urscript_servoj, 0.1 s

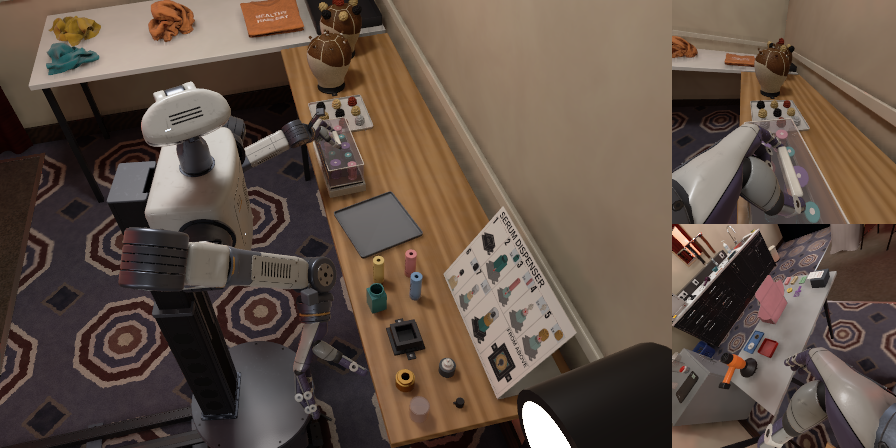R joints 2 144 -9 140 -94 81 49, 344 -495 433, 61 -61 -51, -79 -46 -41, 96, tips 15 -12 123, 21 106 124, 4 106 125, -13 107 122, -28 104 102. L joints -27 22 37 120 -1 -64 103, 361 599 149, 69 12 -72, 19 -98 2, 51, tips 15 -2 125, 14 -91 126, 7 -45 63, -10 -43 56, -22 -42 51. Torso joints 790. Base. Camera 375 -999 1439, -1 68 -74, 100 -3 -5
servoj([0.0317, 2.5112, -0.1573, 2.4372, -1.6349, 1.4142, 0.8533]) # right
rq_move(0) # right
set_thumb([0.015, -0.012, 0.123]) # right
set_index([0.021, 0.106, 0.124]) # right
set_middle([0.004, 0.106, 0.125]) # right
set_ring([-0.013, 0.107, 0.122]) # right
set_little([-0.028, 0.104, 0.102]) # right
servoj([-0.4781, 0.3911, 0.6468, 2.1019, -0.0197, -1.1196, 1.7951]) # left
rq_move(121) # left
set_thumb([0.015, -0.002, 0.125]) # left
set_index([0.014, -0.091, 0.126]) # left
set_middle([0.007, -0.045, 0.063]) # left
set_ring([-0.010, -0.043, 0.056]) # left
set_little([-0.022, -0.042, 0.051]) # left
set_torso([0.790])
set_base([0.000, 0.000, 0.0000])

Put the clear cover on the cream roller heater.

servoj([0.0324, 2.5107, -0.1587, 2.4374, -1.6358, 1.4137, 0.8530]) # right
servoj([-0.4762, 0.3821, 0.6406, 2.0890, -0.0302, -1.1033, 1.7969]) # left
rq_move(161) # left
set_thumb([0.017, -0.028, 0.124]) # left
set_index([0.016, -0.067, 0.125]) # left
set_ring([-0.011, -0.042, 0.056]) # left
set_base([0.000, 0.000, -0.0006])
